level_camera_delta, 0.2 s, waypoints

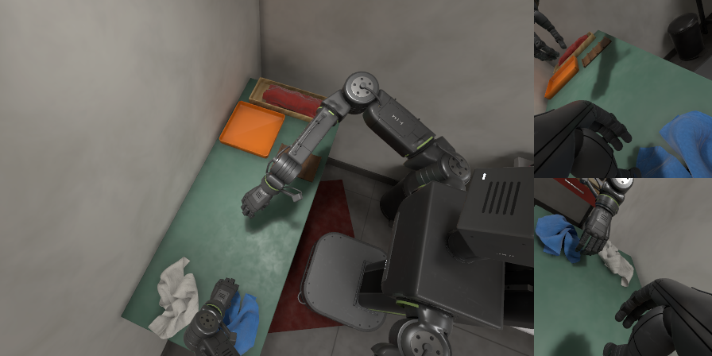R -36 832 237, -7 100 -5, -82 -9 -56, 26, tips 13 20 104, 18 59 105, 3 59 106, -10 59 102, -23 61 92. L -120 925 -14, -2 100 -5, -37 -5 -93, 28, tips 11 -19 104, 19 -60 106, 3 -60 106, -11 -59 102, -23 -61 92. Base. Camera 1783, 0 92 39, 100 1 0

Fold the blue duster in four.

R500500500501501500501t500500500i500500500m500500500r500500500l500500500 L499525495499499501498t502499501i498501499m501501500r500500500l500500500 B500500500
